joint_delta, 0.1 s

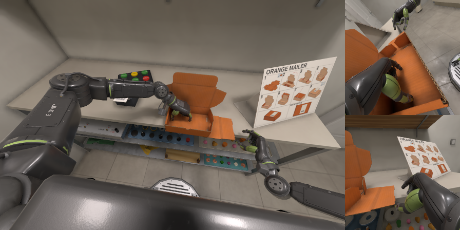R joints 34 81 -96 123 114 60 -4, 387 -294 887, 67 48 -57, 74 -48 47, 29, tips 15 17 125, 15 77 126, 6 44 74, -10 41 67, -22 40 60. L joints 82 29 -104 90 105 -39 -36, 457 9 876, 0 -1 -100, -7 100 -1, 57, tips 15 4 124, 15 -92 126, 6 -44 73, -10 -41 65, -22 -39 59. Torso joints 447. Base. Head 8 54. Camera 90 9 1408, 59 8 -80, 14 -99 0

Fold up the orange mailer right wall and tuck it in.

R495459503462505506499501t500500500i500499500m500500501l500500500 L486496493490495506493497t500496501i499498500m500500499r500500500l500500500 B500500500
